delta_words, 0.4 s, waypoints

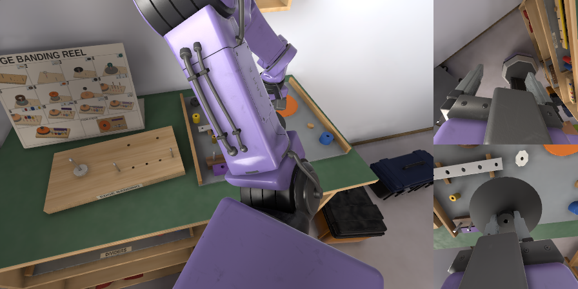R 145 458 478, 1 100 0, 96 -1 29, 35. L -464 434 -144, 0 100 0, 47 0 88, 94. Base. Head -62 51. Camera 1384, 0 77 63, 100 0 0

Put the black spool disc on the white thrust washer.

R left 166 up 7 near 38 tipaway 0 close 10 L right 0 tipaway 0 B500500500
